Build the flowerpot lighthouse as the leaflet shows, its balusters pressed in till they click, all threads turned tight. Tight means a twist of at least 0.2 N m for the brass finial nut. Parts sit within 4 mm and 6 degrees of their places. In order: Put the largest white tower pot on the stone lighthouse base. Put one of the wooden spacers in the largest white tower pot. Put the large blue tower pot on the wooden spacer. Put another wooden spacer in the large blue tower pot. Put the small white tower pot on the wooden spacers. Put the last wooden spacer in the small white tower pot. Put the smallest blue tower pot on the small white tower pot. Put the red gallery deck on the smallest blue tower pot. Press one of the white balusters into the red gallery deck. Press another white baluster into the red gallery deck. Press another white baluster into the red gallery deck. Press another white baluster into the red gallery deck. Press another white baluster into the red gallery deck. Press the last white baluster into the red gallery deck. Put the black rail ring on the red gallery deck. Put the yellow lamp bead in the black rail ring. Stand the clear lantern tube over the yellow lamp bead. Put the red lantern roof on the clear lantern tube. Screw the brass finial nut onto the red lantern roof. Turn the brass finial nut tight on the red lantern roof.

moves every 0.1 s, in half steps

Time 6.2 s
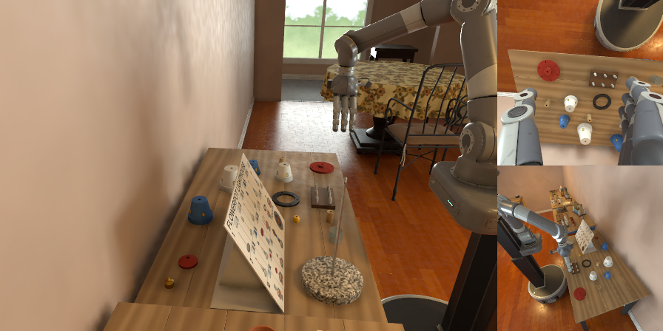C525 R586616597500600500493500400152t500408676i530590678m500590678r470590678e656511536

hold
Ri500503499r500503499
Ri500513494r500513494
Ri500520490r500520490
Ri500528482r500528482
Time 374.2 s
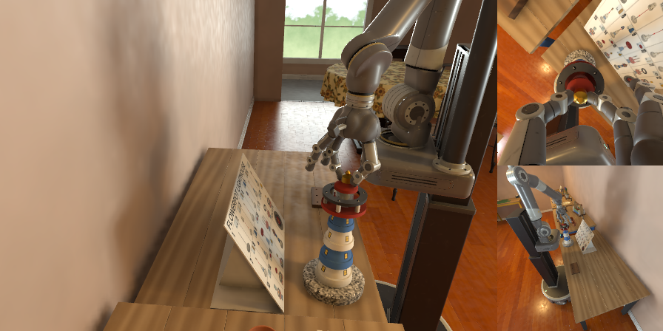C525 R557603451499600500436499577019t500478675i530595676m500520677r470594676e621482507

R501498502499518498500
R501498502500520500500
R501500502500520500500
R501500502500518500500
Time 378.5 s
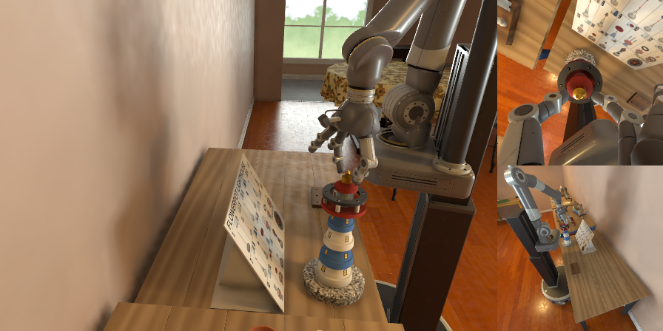C525 R558599451499600499463500593042t500466676i530624657m500532678r470624657e624482507

R491444512
R477440532
R464442556
R458448567
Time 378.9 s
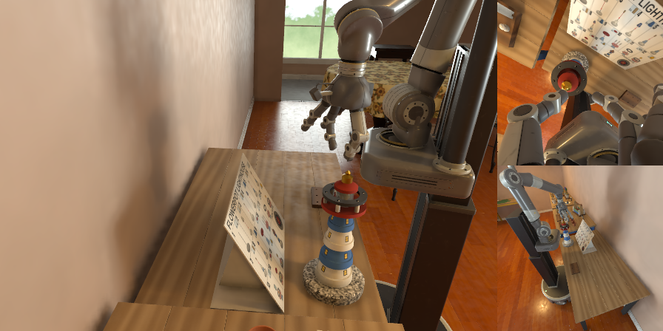C525 R552586460499600499463501593044t500465676i530624657m500532678r470625657e632483508

R459454564
R464460554
R469466546
R477474537
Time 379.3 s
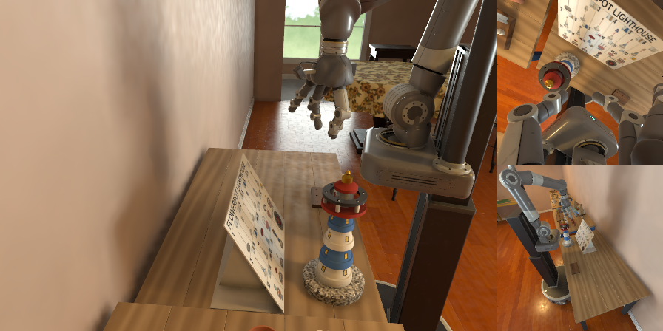C525 R544577471499600499463501593044t500465676i530624657m500532678r470625657e634484508

R485482525
R490490515
hold
hold
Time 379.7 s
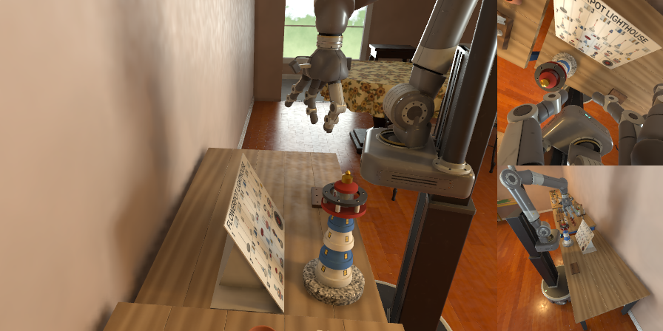C525 R543576474499600499463500593044t500465676i530624657m500532678r470625657e633483508

hold
hold
hold
hold
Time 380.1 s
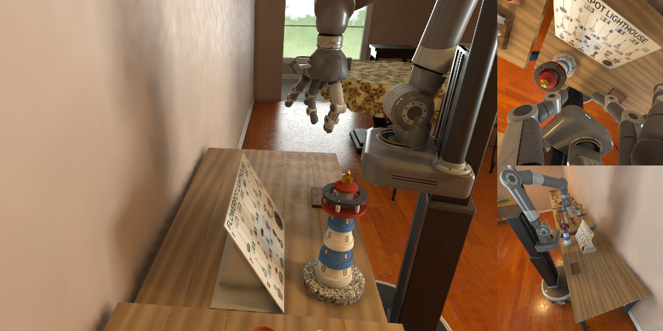C525 R543576474499600499463500593044t500465676i530624657m500532678r470625657e633483508

hold
hold
hold
hold
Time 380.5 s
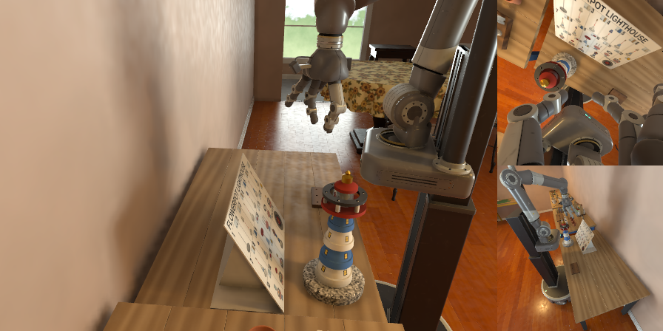C525 R543576474499600499463500593044t500465676i530624657m500532678r470625657e633483508

done
